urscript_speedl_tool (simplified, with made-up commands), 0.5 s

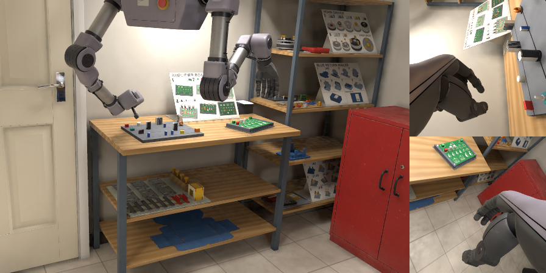R 258 281 1701, -6 98 -21, 50 21 84, 60, tips 15 9 125, 24 84 126, 5 84 125, -14 85 122, -36 84 110. L -346 427 1985, -50 53 69, -60 36 -71, 7, tips 15 -31 124, 22 -63 125, 5 -43 74, -11 -40 66, -27 -38 59. Base. Camera 564, 2 27 96, 100 -6 0

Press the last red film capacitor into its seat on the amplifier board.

right: speedl(in_tool([0.000, 0.000, 0.000, 0.00, 0.00, 0.00]), a=5)
right: rq_move(95)
right: set_thumb([0.000, 0.000, 0.000])
right: set_index([0.000, 0.000, 0.000])
right: set_middle([0.000, 0.000, 0.000])
right: set_ring([0.000, 0.000, 0.000])
right: set_little([0.000, 0.000, 0.000])
left: speedl(in_tool([-0.097, -0.010, 0.108, -0.72, 0.28, -1.25]), a=5)
left: rq_move(232)
left: set_thumb([0.000, 0.003, 0.001])
left: set_index([0.000, -0.003, 0.000])
left: set_middle([0.000, -0.001, 0.002])
left: set_ring([0.000, 0.001, 0.002])
left: set_little([0.000, 0.000, 0.001])
set_base([0.000, 0.000, 0.000])
